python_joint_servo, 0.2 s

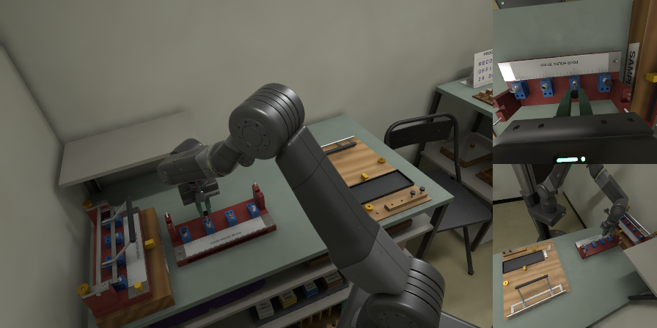R joints 0 48 71 0 61 37, 636 -62 131, 0 0 -100, 59 81 0, 13. Torso joints 485. Base. Camera 107 386 851, 47 -62 -63, -84 -54 -10
arm.servo_j([-0.005, 0.830, 1.242, 0.001, 1.073, 0.639])
arm.gripper.move(0.013)
torso.move(0.485)
base.move(0.000, 0.000, 0.000)

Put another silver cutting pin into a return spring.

arm.servo_j([-0.004, 0.834, 1.245, 0.001, 1.066, 0.638])
arm.gripper.move(0.000)
